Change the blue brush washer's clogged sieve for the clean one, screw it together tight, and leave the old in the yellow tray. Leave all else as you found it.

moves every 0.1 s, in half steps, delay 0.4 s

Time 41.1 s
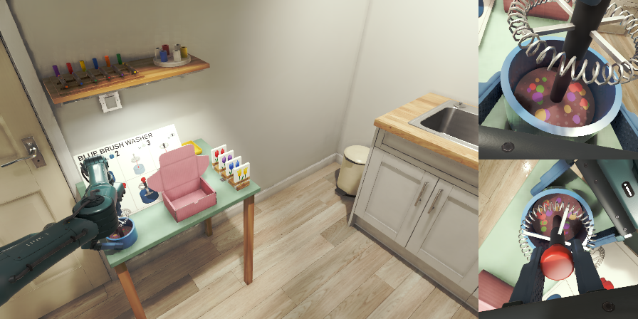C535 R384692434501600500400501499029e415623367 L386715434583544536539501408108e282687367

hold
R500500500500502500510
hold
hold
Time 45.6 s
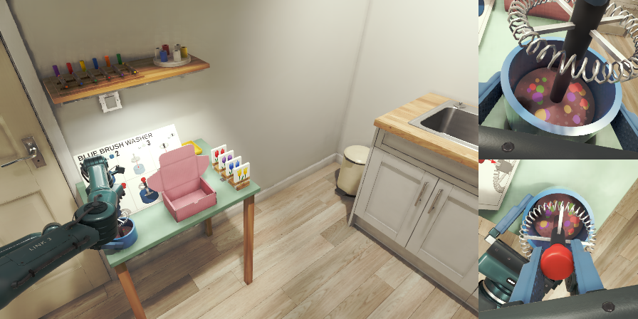C535 R384692433501600499600499508029e416627366 L386715435583543536540499408108e282687367

R493502504501374502500
R492502503503374501500
R492502503503372501500
R492502503503372501500
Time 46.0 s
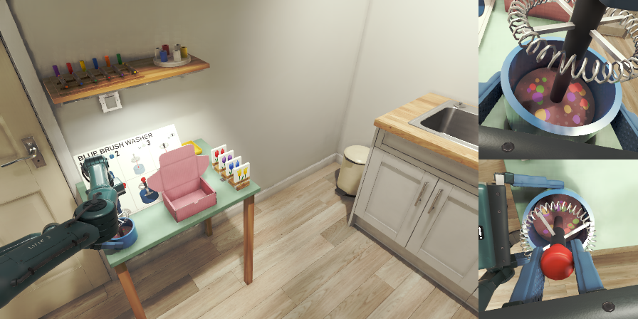C535 R384692434501600499556500583029e416625366 L386715435583543536540499408108e282687367

R492502503501374502500
R492502503502374503500
R494502501504374502500
R493502500504374502500
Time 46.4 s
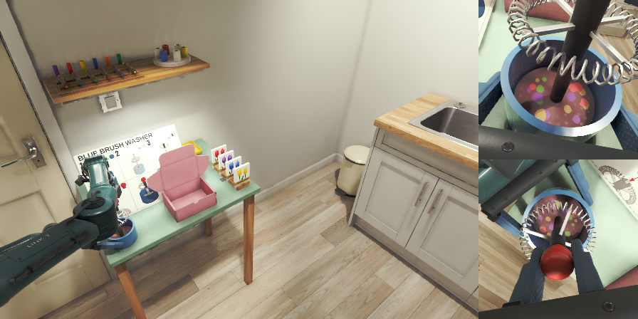C535 R384692434501600499471501596029e415624367 L386715435583543536540500408108e281687367

R493502500501376502500
R494502499501414502500
R494502499501462502500
hold
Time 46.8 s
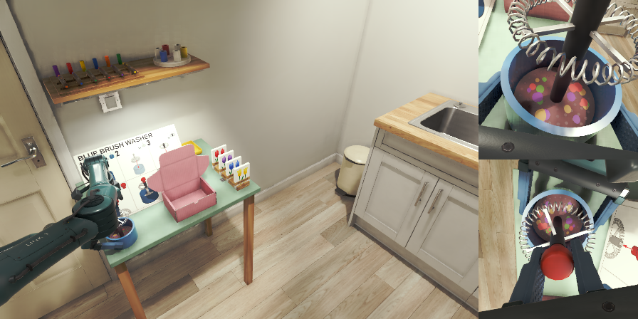C535 R384692434501600500407501537029e416623367 L386715434583543536540501408108e282687367

hold
R500500500500500500500
hold
hold
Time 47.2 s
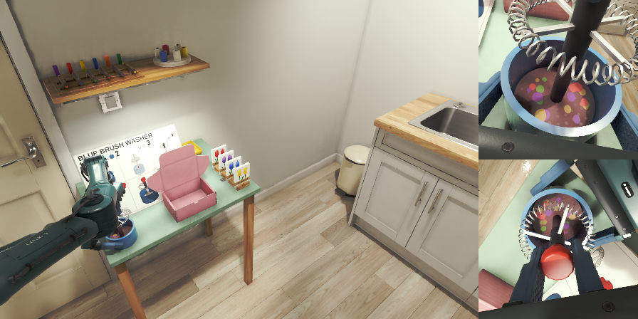C535 R384692434501600500400501498029e416623367 L386715434583543536539500408108e282687367

hold
R500500500500500500500
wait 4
R500500500500500500510
hold
hold
hold
R500500500501524502500
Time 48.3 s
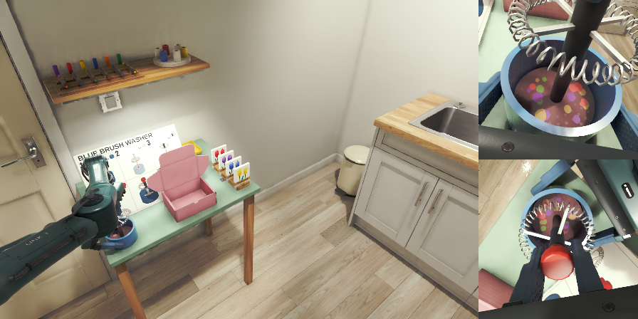C535 R384692434501600500400501498029e416623367 L386715434583544535539500408108e282687367

R497500499499570503500
R496502498498608501500
R496500498498624501500
R500500500500626500500
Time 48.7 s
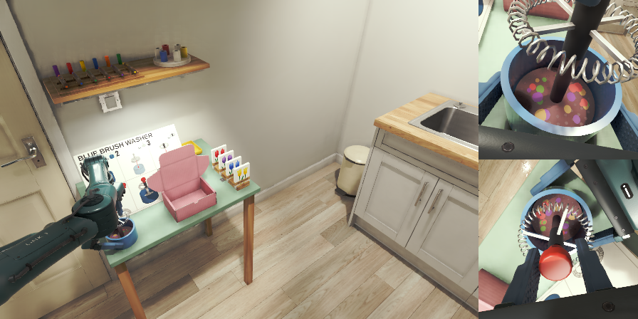C535 R384692434501600500400501499039e416623367 L386715434583544535539500408108e282687367

R501500502498626501500
R500502500498626501500
R499500498498626501500
R502500499500626500500
